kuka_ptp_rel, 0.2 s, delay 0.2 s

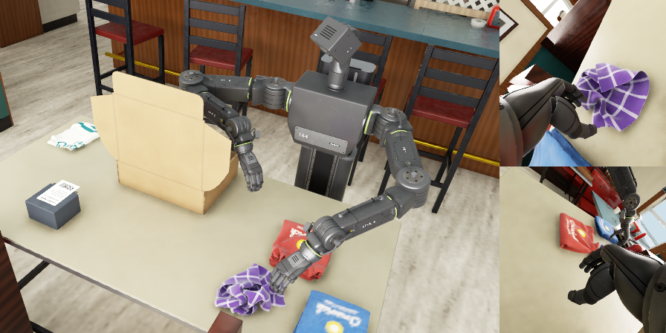R joints 83 77 -92 144 75 -50 12, 350 -157 122, 0 0 -100, 53 85 0, 45, tips 13 11 105, 17 68 106, 4 68 105, -10 69 102, -23 70 91. L joints 85 28 -100 70 88 -37 3, 658 79 68, 4 -4 -100, -76 65 -6, 44, tips 11 -11 104, 19 -67 106, 3 -67 106, -10 -67 102, -23 -68 92. Torso joints 676. Base. Camera 1476 245 1031, -77 -28 -58, -41 91 9

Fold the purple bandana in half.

R: GRIP(44.9)
L: PTP_REL {A1 0.31, A2 -0.92, A3 -1.04, A4 1.66, A5 -8.56, A6 -3.15, A7 14.20}
L: SET_index({index_x -1.2, index_y 1.0, index_z 0.1})
